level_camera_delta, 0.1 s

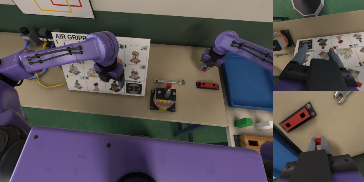R 379 634 422, 0 100 1, -91 0 42, 18. L -99 505 269, 0 100 0, -92 0 40, 70. Base. Head 6 66. Camera 678, 0 91 41, 100 0 0

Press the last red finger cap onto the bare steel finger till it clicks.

R454451463499493501482 L500500499500500500500 B500500500
